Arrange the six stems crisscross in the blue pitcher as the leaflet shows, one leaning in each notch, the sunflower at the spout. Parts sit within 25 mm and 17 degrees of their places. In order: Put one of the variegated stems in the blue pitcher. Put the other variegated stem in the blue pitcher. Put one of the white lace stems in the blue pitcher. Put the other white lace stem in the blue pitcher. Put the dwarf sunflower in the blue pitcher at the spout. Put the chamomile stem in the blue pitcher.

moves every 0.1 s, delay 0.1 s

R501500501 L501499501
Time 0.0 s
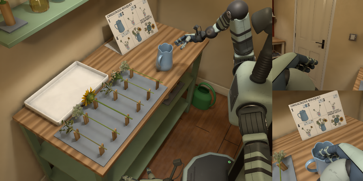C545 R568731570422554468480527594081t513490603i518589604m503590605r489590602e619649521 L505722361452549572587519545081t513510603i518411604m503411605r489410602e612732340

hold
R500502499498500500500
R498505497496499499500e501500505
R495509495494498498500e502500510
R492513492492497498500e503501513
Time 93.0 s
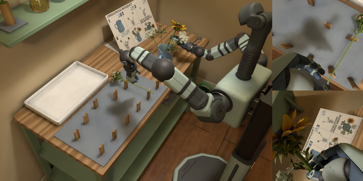C545 R564747613412456480469520593004t512532605i520548606m505549606r491535553e665731581 L507740514556557560539418542020t512477604i520445606m506444605r492466555e531667438

Rt501502499i500499500
Rt499500500i500499500m500499500
Rt500499500i500501500m500501500
Rt500499500
Rt500499500i500502500m500502500
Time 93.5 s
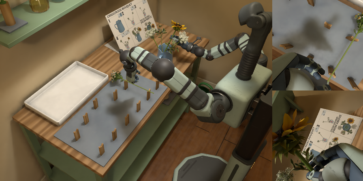C545 R564747613412456480469520593005t512531605i520548606m505549606r491535553e665731581 L507740514556557560539418542020t512477604i520445606m506444605r492466555e531667438

Rt500497500i500503500m500503500r500500501
Rt500494500i500506500m500505500
Rt501493499i500507499m500506499r500499502
Ri500504499m500504499
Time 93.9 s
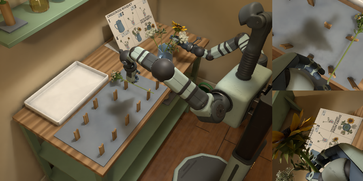C545 R564747613412456480469520593011t512528605i520551606m505552606r491535554e665731581 L507740514556557560539418542020t512477604i520445606m506444605r492466555e531667438

Ri500502500m500501500
hold
hold
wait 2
R507503502 L495507504500499500500
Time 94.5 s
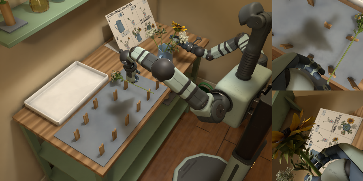C545 R564747613412456480469520593020t513523604i520556605m505555606r491534555e665731581 L507740514556557560539418542020t512477604i520445606m506444605r492466555e531667438

R514507505500500499500 L489516510500498500500
R519510508499500497500 L484527517500497500500
R520509507497499495500 L481532521500496500500
R518504503496498490500 L478535523500495501500
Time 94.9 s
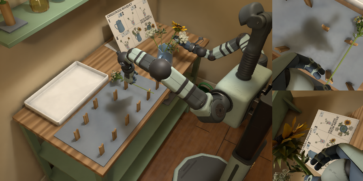C545 R568750615411458481470521593020t513523604i520556605m505555606r491534555e668731581 L503747518554557561538418543020t512477604i520445606m506444605r492466555e528672444

R516498499494498486500 L478535523500495501500
R516494495493498484500 L479535522501494501500
R517495494493497483500 L480534521501493500500
R516495493493497483500 L486527517500494500500
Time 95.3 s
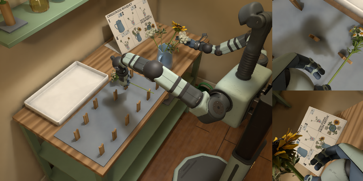C545 R575751616406472482472534590020t513523604i520556605m505555606r491534555e681723579 L494762528550558565535418546020t512477604i520445606m506444605r492466555e524684456

R516496493493497483500 L492520513500495500500
R517496493493497484500 L497510506
R519496493492497484500
R521497492491496484500
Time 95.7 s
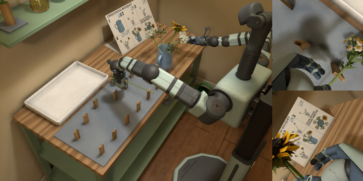C545 R582750614402493479479549585020t513523604i520556605m505555606r491534555e694718573 L490771535545557568531418548020t512477604i520445606m506444605r492466555e523694463

R524498491490496484500 L500499498
R530500489490496486500
R535500487491495488500
R533501488493496491500
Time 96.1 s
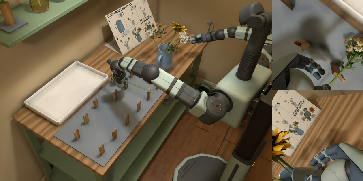C545 R592750610404510474486564576020t513523604i520556605m505555606r491534555e702718568 L489771535545557568531418548020t512477604i520445606m506444605r492466555e523694463

R525500490496497493500
R513500494
R504499497
L500500499
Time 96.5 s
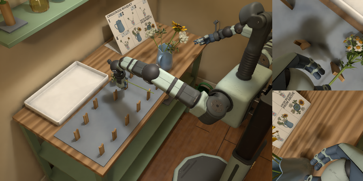C545 R603751606406517470490570571020t513523604i520556605m505555606r491534555e708721563 L490771535545557568531418548020t512477604i520445606m506444605r492466555e523694463

hold
hold
hold
L501498498
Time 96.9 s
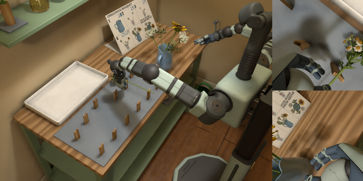C545 R603751606406518469490570571020t513523604i520556605m505555606r491534555e708721563 L490771535545557568531418548020t512477604i520445606m506444605r492466555e523694463

hold
hold
hold
L504506502
L507512506500500501500
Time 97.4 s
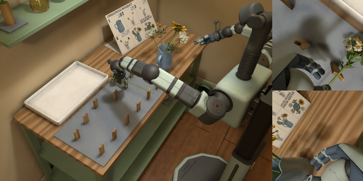C545 R603751606406518469490570571020t513523604i520556605m505555606r491534555e708721563 L490771535545557569531418548020t512477604i520445606m506444605r492466555e523694463

L509515508
L507512507
L506509507
L505507506
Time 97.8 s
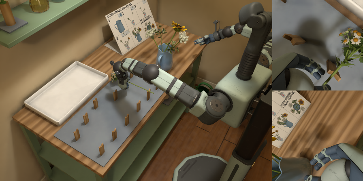C545 R603751607406518469490570571020t513523604i520556605m505555606r491534555e708721563 L493776538545558568532418548020t512477604i520445606m506444605r492466555e523697466

L504504503
hold
hold
Lt500498500i500503500m499502500
Lt500495500i500506500m499505500
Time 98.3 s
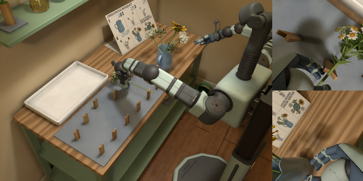C545 R603751606406518469490570571020t513523604i520556605m505555606r491534555e708721563 L494778540545558568532418548020t512477604i520445606m506444605r492466555e523698467

hold
Lt500496500i500506500m500505500
Lt500496500i500506500m500505500
Lt500496500i500506500m500505500
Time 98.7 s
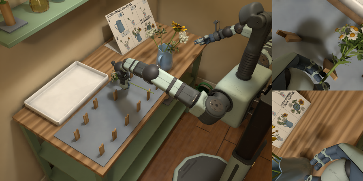C545 R603751606406518469490570571020t513523604i520556605m505555606r491534555e708721563 L494778540545558568532418548009t512472604i520451606m505450605r492466555e523698467

Lt500496500i500506499m500505500
Lt500496500m500505500
Lt500498499m500501499
Li499502499
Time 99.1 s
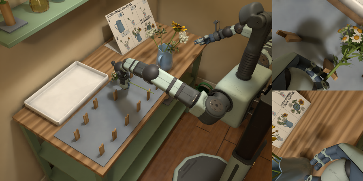C545 R603751606406518469490570571020t513523604i520556605m505555606r491534555e708721563 L494778540545558568532418548002t512470605i520456606m505455606r492466555e523698467

Lm500499499r500500499
hold
hold
L500490498
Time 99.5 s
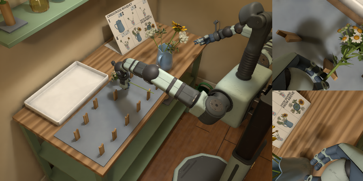C545 R603751606406518469490570571020t513523604i520556605m505555606r491534555e708721563 L494778540545558568532418548003t512470604i520455606m505454605r492466554e523698467

L501481499
L502469500505500503500
L504463502510500506500
L505458505514501508500
